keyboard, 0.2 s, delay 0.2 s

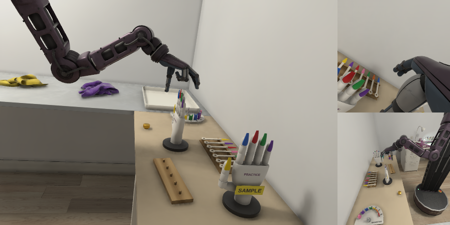R 66 180 788, 26 96 -5, 96 -27 -7, 81, tips 12 -11 103, 20 89 104, 6 89 105, -8 34 54, -18 33 47. Base. Camera 424, 4 33 94, 99 -12 0

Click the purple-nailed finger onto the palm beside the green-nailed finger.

> a6 r1 s9 x1
